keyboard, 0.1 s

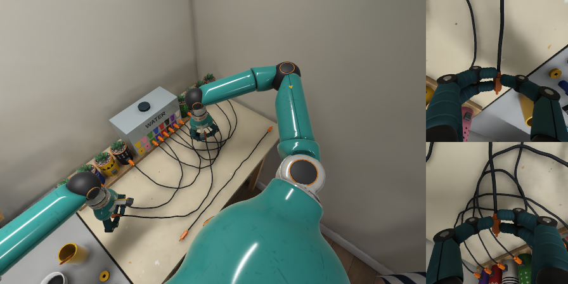R -46 695 535, 9 99 8, -98 10 -16, 5, tips 0 -13 130, 12 8 131, -12 10 131. L -330 694 203, -3 100 -1, 1 -1 -100, 5, tips 0 13 130, 12 -8 131, -12 -11 130. Base. Camera 786, -1 81 59, 100 2 0

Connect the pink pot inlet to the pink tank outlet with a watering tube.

R> a22 f2 s7 q4 l1 x5 thumb 0 1 0 index 0 -1 0 L> a12 f2 w4 e4 l1 x5
